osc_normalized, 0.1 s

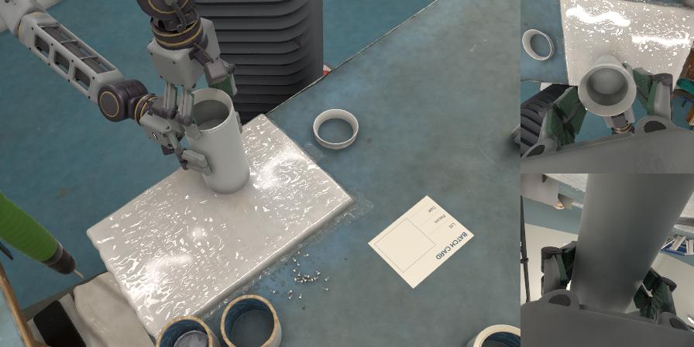R 596 27 112, 40 91 1, -91 40 0, 89. L 593 20 205, 0 0 -100, 92 -40 0, 88. Camera 1044 241 742, -52 -18 -84, -14 98 -12

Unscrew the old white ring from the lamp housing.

[0.000, 0.000, 0.000, 0.000, 0.000, 0.000, -0.41, 0.003, -0.001, 0.000, 0.006, -0.001, 0.254, -0.41]
